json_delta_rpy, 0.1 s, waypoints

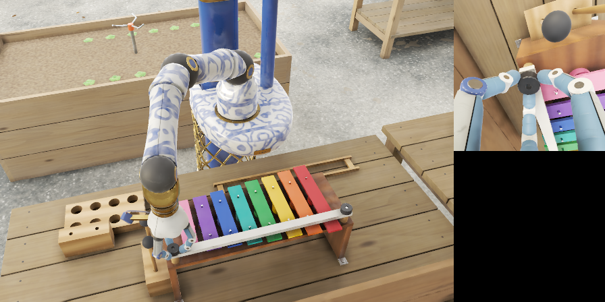R 586 -314 219, 0 0 -100, -69 72 0, 26, tips 0 -22 147, 18 10 147, -17 10 147. Base. Camera 1171 -316 1040, -72 18 -67, 26 96 -3

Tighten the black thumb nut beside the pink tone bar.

{"arm": {"position": {"x": -0.1, "y": -0.7, "z": 0.0}, "rotation": {"roll": 0.0, "pitch": 0.0, "yaw": -33.1}, "grip": 0.07, "thumb": {"thumb_x": 0.0, "thumb_y": 18.7, "thumb_z": -8.0}, "index": {"index_x": -19.7, "index_y": -10.2, "index_z": -11.8}, "middle": {"middle_x": 16.5, "middle_y": -10.0, "middle_z": -10.8}}, "base": {"forward": 0.3, "left": 0.3, "turn_left": 0.0}}
